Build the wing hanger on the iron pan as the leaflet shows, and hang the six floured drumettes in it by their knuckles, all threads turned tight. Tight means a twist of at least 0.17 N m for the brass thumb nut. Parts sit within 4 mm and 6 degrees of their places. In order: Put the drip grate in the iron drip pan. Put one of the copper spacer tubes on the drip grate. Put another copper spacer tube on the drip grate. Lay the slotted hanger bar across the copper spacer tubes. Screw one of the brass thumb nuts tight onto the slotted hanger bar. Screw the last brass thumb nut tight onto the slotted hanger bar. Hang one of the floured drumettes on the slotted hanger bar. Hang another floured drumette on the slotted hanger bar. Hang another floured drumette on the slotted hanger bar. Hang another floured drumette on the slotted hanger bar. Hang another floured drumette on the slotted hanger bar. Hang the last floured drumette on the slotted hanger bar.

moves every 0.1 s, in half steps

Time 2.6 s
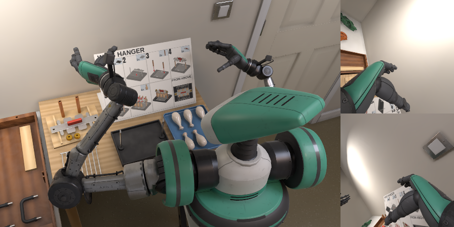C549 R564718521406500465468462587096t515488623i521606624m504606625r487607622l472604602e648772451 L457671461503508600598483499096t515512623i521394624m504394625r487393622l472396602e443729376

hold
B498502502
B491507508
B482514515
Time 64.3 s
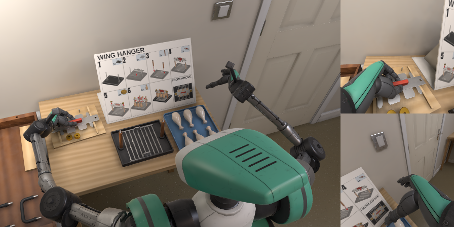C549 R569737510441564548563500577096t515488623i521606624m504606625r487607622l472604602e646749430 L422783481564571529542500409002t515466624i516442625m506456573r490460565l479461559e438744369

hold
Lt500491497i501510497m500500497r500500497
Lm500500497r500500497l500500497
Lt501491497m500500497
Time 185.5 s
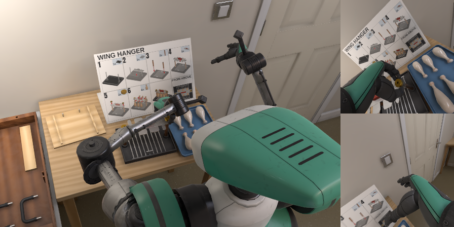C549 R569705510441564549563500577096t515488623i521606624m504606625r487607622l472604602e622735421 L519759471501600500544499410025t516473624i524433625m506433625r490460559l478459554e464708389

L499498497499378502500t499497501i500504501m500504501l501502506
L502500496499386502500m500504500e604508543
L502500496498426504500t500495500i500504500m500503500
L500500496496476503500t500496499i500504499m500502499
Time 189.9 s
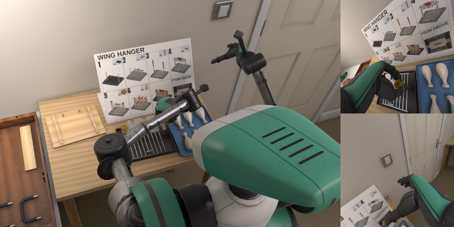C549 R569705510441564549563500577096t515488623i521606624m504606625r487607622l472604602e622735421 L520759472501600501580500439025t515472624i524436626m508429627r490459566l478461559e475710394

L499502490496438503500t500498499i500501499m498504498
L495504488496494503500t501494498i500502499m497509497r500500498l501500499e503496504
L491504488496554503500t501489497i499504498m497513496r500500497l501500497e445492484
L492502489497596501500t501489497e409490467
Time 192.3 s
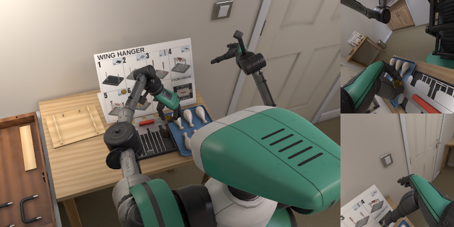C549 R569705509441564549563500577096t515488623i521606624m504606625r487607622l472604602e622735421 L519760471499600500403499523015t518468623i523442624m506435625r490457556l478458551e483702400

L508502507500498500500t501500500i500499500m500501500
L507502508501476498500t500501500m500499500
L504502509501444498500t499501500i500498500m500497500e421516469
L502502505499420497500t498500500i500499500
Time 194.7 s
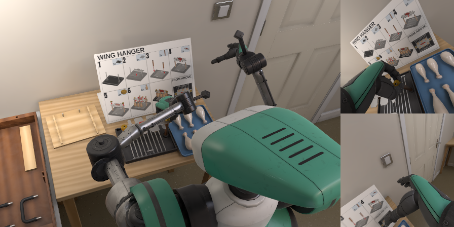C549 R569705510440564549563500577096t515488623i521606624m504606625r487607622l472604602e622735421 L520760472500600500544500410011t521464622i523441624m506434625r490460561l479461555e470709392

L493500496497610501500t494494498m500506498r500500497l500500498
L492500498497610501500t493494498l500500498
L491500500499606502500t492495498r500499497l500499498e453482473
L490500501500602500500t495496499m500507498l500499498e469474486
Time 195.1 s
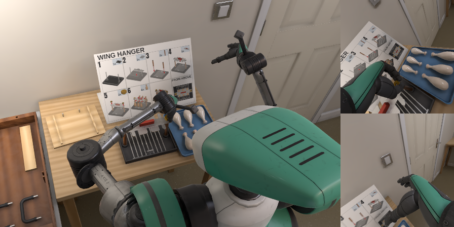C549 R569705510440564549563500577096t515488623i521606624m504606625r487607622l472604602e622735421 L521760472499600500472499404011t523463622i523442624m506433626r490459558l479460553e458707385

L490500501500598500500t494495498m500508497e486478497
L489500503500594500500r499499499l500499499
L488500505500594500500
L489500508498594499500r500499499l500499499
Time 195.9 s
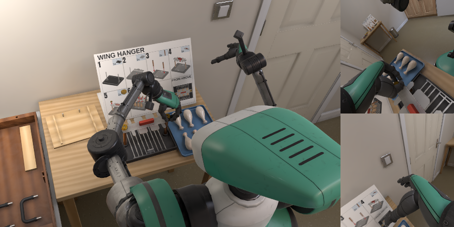C549 R569705510440564549563500577096t515488623i521606624m504606625r487607622l472604602e622735421 L520760472500600500400500495005t524460622i523440624m506440624r490457556l478458551e472706394

hold
Li500504499m500503499
Li500502500
Lt494499500m500503500
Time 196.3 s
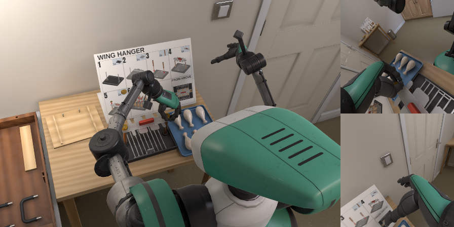C549 R569705510441564549563500577096t515488623i521606624m504606625r487607622l472604602e622735421 L519760472500600501400500497002t522459622i523445623m506440624r490457556l478458551e473705395

Lt494500501i500499501m500502500
Lt494501501
Lm501501500r500500501l500500501
L500498500t494506501i500495501m501497501r500502503
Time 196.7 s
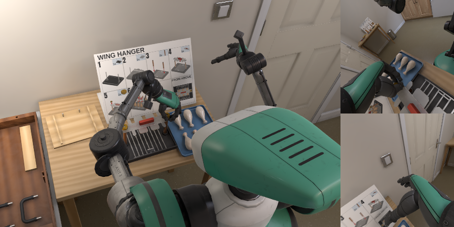C549 R569705510440564549563500577096t515488623i521606624m504606625r487607622l472604602e622735421 L520760472500600501400500497003t520460623i523444624m506441624r490457556l478458551e473705395

L501494498t495512502i501489501m500492501r500502507l501502505
L501488498t495515502i501488501m500490501r500502505l501502507
L501482498498494499500t495514501
L502476501498480499500t496510500i500496500r500500502l500501504
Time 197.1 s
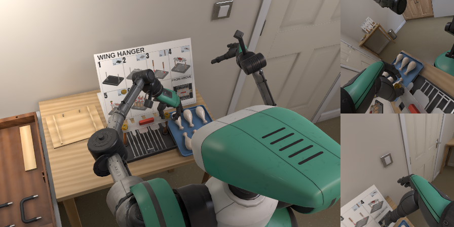C549 R569705510440564549563500577096t515488623i521606624m504606625r487607622l472604602e622735421 L520757471500600500400500494029t515476625i524431625m506431625r490459562l479460558e472705395

L502476505500468500500t499503500r500500502l500500502e468490487
L500482509500462500500r500500502e469490486
L500490509500452500500t501498500r500500502e465494481
L499498506500430500500r500500502e451496469
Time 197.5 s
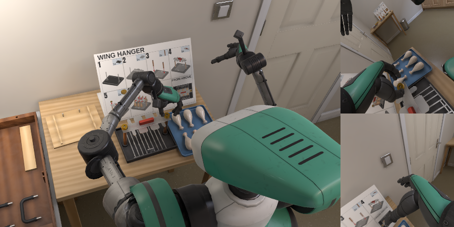C549 R569705510440564549563500577096t515488623i521606624m504606625r487607622l472604602e622735421 L520754473499600500406499465031t515477624i524430625m506430625r490459565l478461559e466703392

L499500502500412500500
L500500500501404498500r500501501
L501498498501404498500e470490479
L503500499501404498500
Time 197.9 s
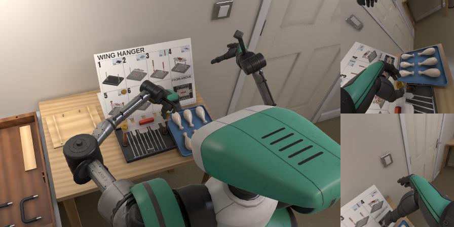C549 R569705510440564549563500577096t515488623i521606624m504606625r487607622l472604602e622735421 L520755473499600499447499415031t515476624i524430625m506430625r490460566l478461559e457701386

L502500501501400498500
L501500503501396498500
L499500502500388500500
L500502500500382500500e564508541
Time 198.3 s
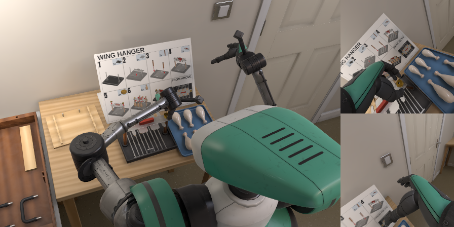C549 R569705510441564549563500577096t515488623i521606624m504606625r487607622l472604602e622735421 L520755473501600499516499401031t515476624i524430625m506430625r490460566l478461559e460702388

L500500500500380500500
L500500500499390502500
L501500498499430502500
L501500498499470502500
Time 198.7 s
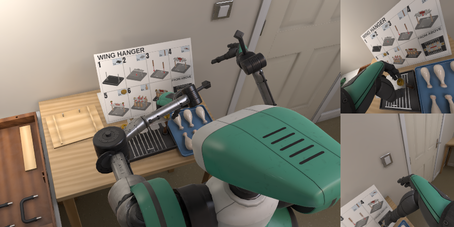C549 R569705510440564549563500577096t515488623i521606624m504606625r487607622l472604602e622735421 L520755473501600501570500428031t515476624i524430625m506430625r490460566l478461559e474704396

hold
hold
hold
hold
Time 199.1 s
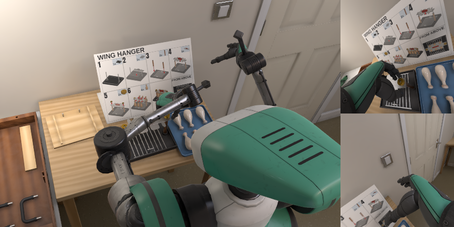C549 R569705510441564549563500577096t515488623i521606624m504606625r487607622l472604602e622735421 L520755473500600500571500429031t515476624i524430625m506430625r490460566l478461559e475704396

L495502502
L489504503
L486506504
L492508502
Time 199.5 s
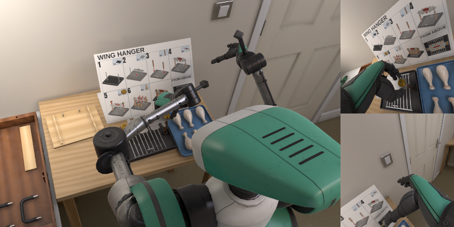C549 R569705510440564549563500577096t515488623i521606624m504606625r487607622l472604602e622735421 L518756474500600500571500429031t515476624i524430625m506430625r490460566l478461559e475705396

L495512502
L500516500m500501500
L500514500t500495499i500502500m500503499r500500499
L500510500t500498500i500501500m500501500r500499500
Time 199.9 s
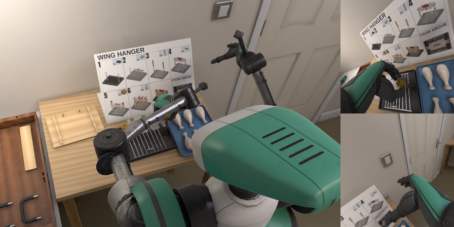C549 R569705510440564549563500577096t515488623i521606624m504606625r487607622l472604602e622735421 L518759474500600500571500429027t515474624i524431625m506432625r490460566l478461559e475706396

Lt500495499i500502499m500502499
Lt500501500i500500501m500499500r500500501
Li500500501
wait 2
L502498501i500500499
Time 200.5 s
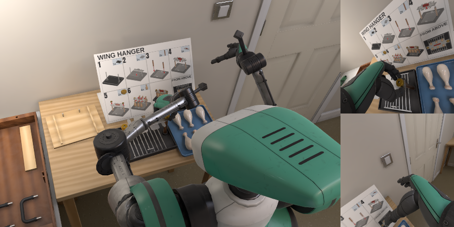C549 R569705510440564549563500577096t515488623i521606624m504606625r487607622l472604602e622735421 L518759474500600500571500429027t515474624i524432626m506432625r490460566l478461559e475706396

Lt500499500i500505499m500502500e502490505
Lt500493501i500506500m500508501
L500498500500498500500t500491500m500510500
L500500500500500500500t500496500i499500500m500505500
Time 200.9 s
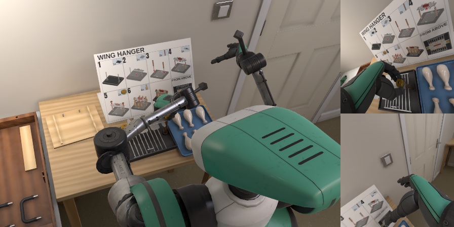C549 R569705510440564549563500577096t515488623i521606624m504606625r487607622l472604602e622735421 L518759474500600500571500430019t515471625i524436626m506438626r490460566l478461559e475705396

Lt500495499i499505499m500502499r500500499
Lt502484495i499510497m500506497r500500497l501500498
Lt502478492i499513496m499509496
Lr500500497l501500497
L500498500500504500500t502478492i498513496m499509496r500500497
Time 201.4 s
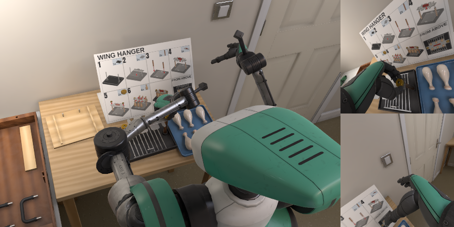C549 R569705510440564549563500577096t515488623i521606624m504606625r487607622l472604602e622735421 L518759474500600500571500429015t515469624i525437626m506440625r490460563l479460557e475705396

L500498500500526500500r500500497l500500498
L499498502500550500500i497514496r500500497l500500498
L499498502500564500500r500500497l500500498
L500498500500568500500t503477491l500499498
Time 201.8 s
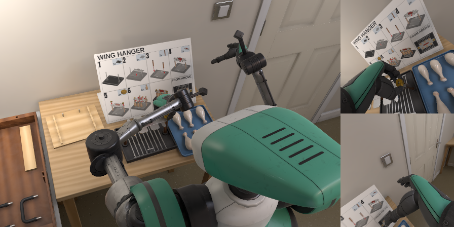C549 R569705510440564549563500577096t515488623i521606624m504606625r487607622l472604602e622735421 L518759474500600500549500413015t515469624i524438626m505441625r490460560l479460554e468705393

L500498500500568500500t503474490i497515495m500510496r500499497l500499498
L500498500500564500500t503472489i497517494m500511495l500499498e459486478
L500498500500542500500t503471488i497517493l500499498
Lt502472489r499499499
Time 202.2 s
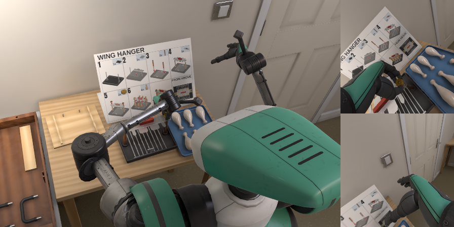C549 R569705510440564549563500577096t515488623i521606624m504606625r487607622l472604602e622735421 L518759474500600500510500400014t515468624i525438626m505441625r490459557l478459552e461703389

Lt502474490i497516494m501510495l500499499
L500498500r500499499
Lt502475490i497515495m500509496r500498499
L500498500500514500500t502475491
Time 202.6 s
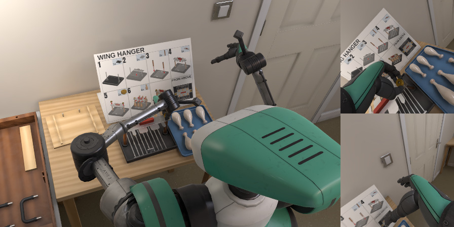C549 R569705510441564549563500577096t515488623i521606624m504606625r487607622l472604602e622735421 L518759474500600500508500400014t515469624i525438626m506440625r490458556l478458551e460703388

L502498501500540500500t502476491i496514495
L502498501500562500500
L500498500500570500500t502477491i497514495m500508496
L501498498500570500500
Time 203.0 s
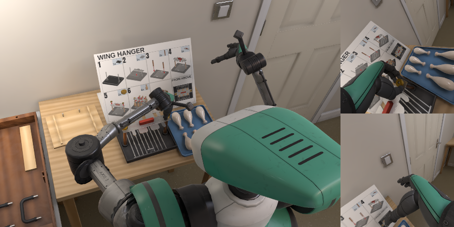C549 R569705510441564549563500577096t515488623i521606624m504606625r487607622l472604602e622735421 L518759474500600500473500404014t515468624i524437626m505441625r490457556l478458551e457702386

L503498499500570500500t502476491m501509496
L503498499500572500500t502475491i497516494
L503496499500572500500
L505496498500558500500
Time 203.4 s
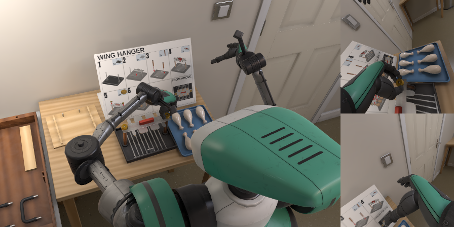C549 R569705510441564549563500577096t515488623i521606624m504606625r487607622l472604602e622735421 L518759475500600500432500427015t516468624i524437626m506440625r490457556l478458551e458703387

L506496497500532500500
L505496496t500475491i497515495m500508497
hold
Lt499476491
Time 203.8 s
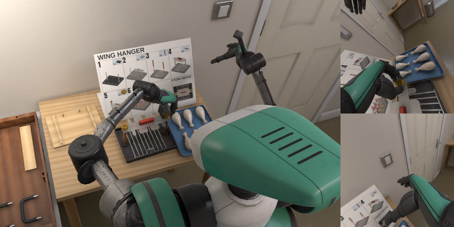C549 R569705510441564549563500577096t515488623i521606624m504606625r487607622l472604602e622735421 L518759475500600500422500437015t516469624i524437626m506441625r490457556l478458551e460704388

Lt499482494i498511496m500506497
L505498496500500500500t500494498i499504499m500502499
L505498496500498500500t500501500i500499500m500499500
Lt500501500i500499500
Lt500501500i500498500m500498500
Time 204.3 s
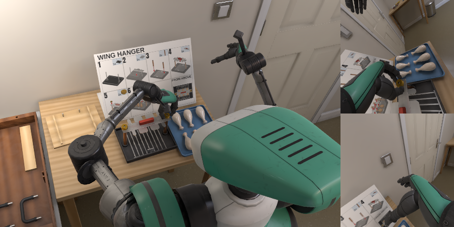C549 R569705510441564549563500577096t515488623i521606624m504606625r487607622l472604602e622735421 L518759475500600500423500436019t516472625i524436626m506439626r490457556l478458551e460704387

L502498496499498502500t500501500i500497500m500498500
L501498498499492502500t500504500i500495500m500493500r500501501l500501501
L499500497500462500500t500505499m500493499r500501502l500500503
L498502499500432500500t499503499i500498499r500502506l500501504e481498485
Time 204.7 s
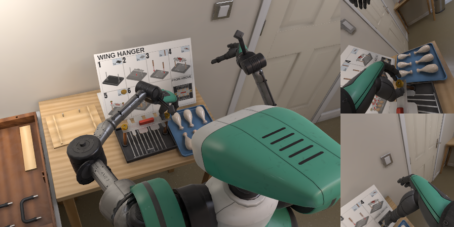C549 R569705510440564549563500577096t515488623i521606624m504606625r487607622l472604602e622735421 L518759475500600499434500424029t516476624i524431626m506432625r490458557l478458553e459703387

L498500499500412500500t499500500m500498500r500501504l501503504e489510487
L500498500500404500500r500503504l501502505
L498498499502400501500m500501500r500502503
L500500500502394501500m500501500r500501503
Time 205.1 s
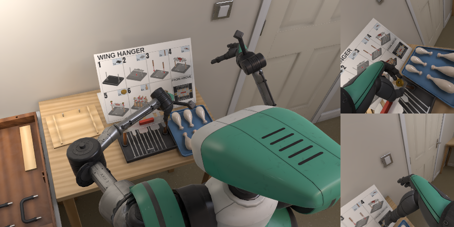C549 R569705510441564549563500577096t515488623i521606624m504606625r487607622l472604602e622735421 L518759474500600499494499400029t515475625i524431625m506431625r490461563l479461558e458705386

L500500500502390501500l500500502
L500500500500388500500i500501500r500499502
L500498500500402500500e574506540
L501500498499442502500
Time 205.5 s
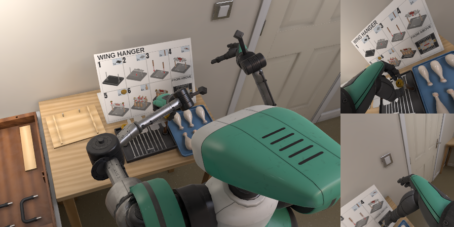C549 R569705510441564549563500577096t515488623i521606624m504606625r487607622l472604602e622735421 L518759475501600500560500420028t515475625i524432625m506432625r490460565l478461560e470708393

L500500500498478504500r500500501
L498502499499496502500
hold
hold
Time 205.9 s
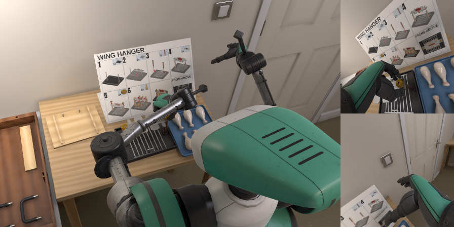C549 R569705510441564549563500577096t515488623i521606624m504606625r487607622l472604602e622735421 L518759475500600500563500422028t515475625i524432625m506432625r490460566l478461560e473708394

hold
L499498497t500498500m500501500
Lt500494500i500505500m500506500
L499500497i500509500m500505500
Lt500495500i500504500m500505500
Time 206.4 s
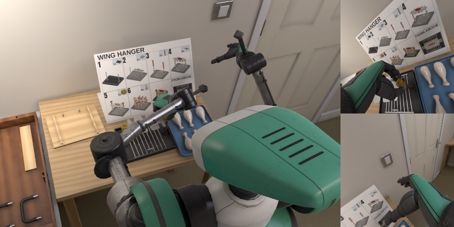C549 R569705510440564549563500577096t515488623i521606624m504606625r487607622l472604602e622735421 L518759474500600500563500422020t515471625i524436625m506436625r490460566l478461560e473708394

Lt500500499i500499500m500505500
Lt500497499i499502500m501500500
Lt501486496i498508498m500504498r500499499l501500499
L500500500500504500500t502477493i498513496m500508496r500500497l501500497
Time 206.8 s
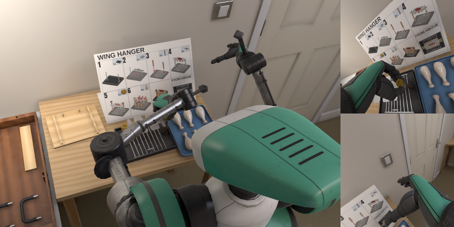C549 R569705510440564549563500577096t515488623i521606624m504606625r487607622l472604602e622735421 L518759474500600500563500422018t515470624i524436626m506438625r490460566l479461560e473708394

L500500500500526500500i498513496m499509496
L498498499500548500500t502478492r500500497l501500497
L498498499500562500500t501477492i498513496r500500497l501500497
L499498502500566500500t500474490i498515495m500509496r500500497
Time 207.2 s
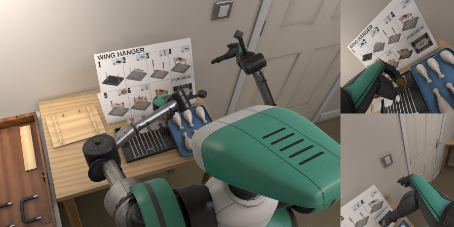C549 R569705510440564549563500577096t515488623i521606624m504606625r487607622l472604602e622735421 L518759474500600500540500408015t518468624i524437626m505440624r490460562l479461556e467708391

L499498502500564500500t499472489i497517494m500510495r500500497l500500498e458488477
L499498502500558500500t499471488i497518494m500511495r500500497l500500498
L500498500500538500500m500510495l500500498
L502498501t498471487i497518493r500499498l500499498
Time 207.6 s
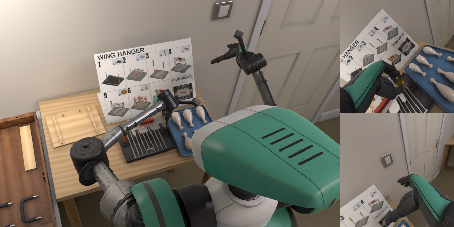C549 R569705510440564549563500577096t515488623i521606624m504606625r487607622l472604602e622735421 L517759474499600499504499400012t516467624i525436626m505443623r491460558l479461553e460706387

L504498500501504498500t500472488i496519493m500506497
Lt503474490m500505498
Lt503475490m500504498r499499499l500499499
L504498500500498500500t502487496i498510497m500502499r500499500
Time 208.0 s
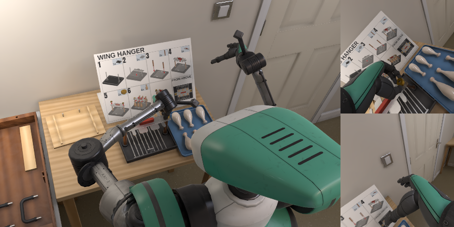C549 R569705510441564549563500577096t515488623i521606624m504606625r487607622l472604602e622735421 L517759474500600500502500400011t513466624i524436626m505444623r490459557l479459552e460706387

L504498500500496500500t501500500i501500500m500500499r500501500l500501500
L504500500500492500500t500501500i500499500m500499500r500501501l500501501
L504500500500490500500t500501500i500498500m500498500
L504498500500488500500t500501500i500498500m500498500
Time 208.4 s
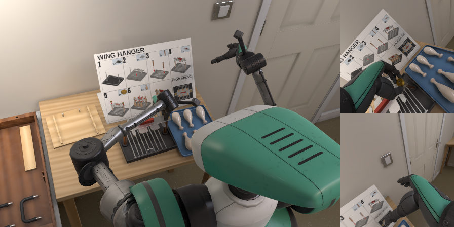C549 R569705510441564549563500577096t515488623i521606624m504606625r487607622l472604602e622735421 L517759474500600500507500400016t513469624i525434626m505442623r490460558l478460552e460706387

L504498500500486500500t500502500i500497500m500497500
L504498500500486500500t501506500i500496500m501491501r500500502l501500502
Lt502507500m501489502l501501504
Lt502504500i499499499m501490502r500499505l500501503
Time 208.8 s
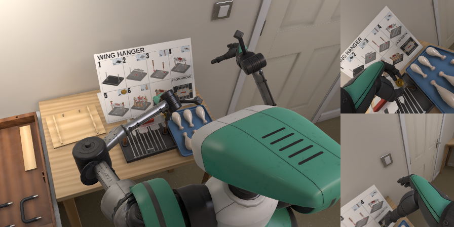C549 R569705510441564549563500577096t515488623i521606624m504606625r487607622l472604602e622735421 L518759474500600500514500401029t514475624i525430626m506432624r490460560l479461555e462707388

Lm501497501r500500504
Lr500501503l500500502
Lt500499500i500501500m500502500r500500504l501500504
L502500501t500496500r500500503
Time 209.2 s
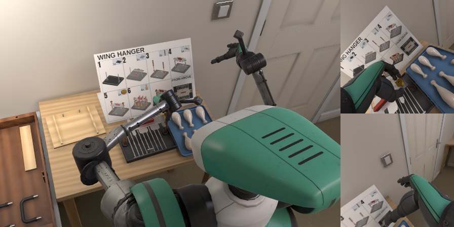C549 R569705510441564549563500577096t515488623i521606624m504606625r487607622l472604602e622735421 L518759474500600500514500401029t515475624i524431625m507431625r490460565l479461558e462707388

L504500502t500499500m500502500
Lt500494500i500506500m500507500
L502500501500498500500t500497500i500510500m500510500
L500500500t500499500i500505500m500505500
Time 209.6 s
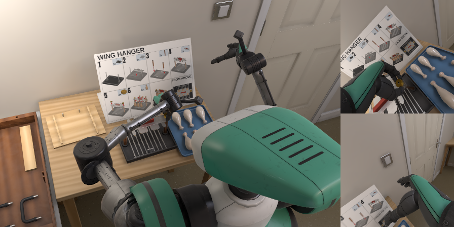C549 R569705510440564549563500577096t515488623i521606624m504606625r487607622l472604602e622735421 L518759475500600500515500401019t515472624i524438626m506438626r490460566l479461560e462707388

L500500500500500500500t500502500i500505500m499500500
Lt501488497i499504499m500505498r500499499l500500499
Lt503476492i498509496m499510495r500500497l500500497
Lt503472490i498511495m500512494
L500498500500504500500r500500497l501500497
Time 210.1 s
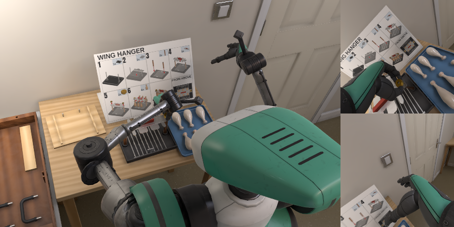C549 R569705510440564549563500577096t515488623i521606624m504606625r487607622l472604602e622735421 L518759475500600500514500401016t515470624i524439625m506439625r491460563l479461557e462707388

L500498500500520500500i498513496m499512495r500500497l501499497
L500498500500538500500t503473490m499513495
L500498500500548500500r500500497l500500498
L500498500500548500500t502476492i497513496m500510496r500500497l500500498e481488490
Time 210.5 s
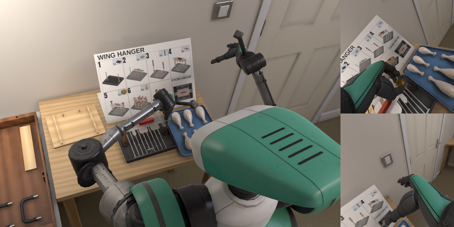C549 R569705510441564549563500577096t515488623i521606624m504606625r487607622l472604602e622735421 L518759475499600500489500401015t516469624i524438626m506441625r491460560l479460554e459706386

L503498499501532498500t501480493i498512496m500507497l500500498
Lt500477491i498514495m500508496r499499498l500499498
Lt500474490i498516494m500509496
Lt500471488i497517493m499510495r499499499
Lr500499499l500499499
